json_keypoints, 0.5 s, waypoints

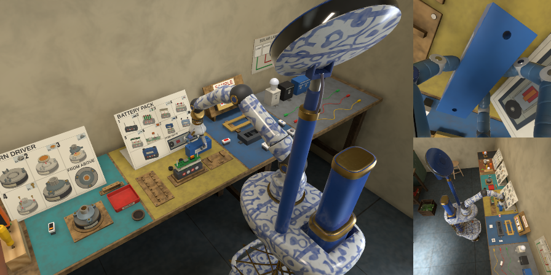R 619 84 46, 2 1 -100, 100 5 2, 50, tips 0 -39 140, 25 17 136, -24 17 135. Base. Camera -491 800 1138, 64 -45 -62, -57 -82 0
{"arm": {"points": [617.0, 82.6, 165.5, 583.9, 82.7, 45.0, 653.9, 86.1, 46.1], "thumb": [0.0, -39.4, 140.5], "index": [24.9, 17.4, 136.2], "middle": [-23.8, 17.2, 135.0]}, "base": [0.0, 0.0, 0.000]}

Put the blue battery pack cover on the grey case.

{"arm": {"points": [617.2, 82.7, 189.1, 591.4, 83.2, 68.7, 646.7, 85.8, 69.6], "thumb": [0.0, -24.3, 134.8], "index": [23.0, 8.0, 134.0], "middle": [-21.8, 6.8, 131.7]}, "base": [-0.1, 0.1, 0.000]}
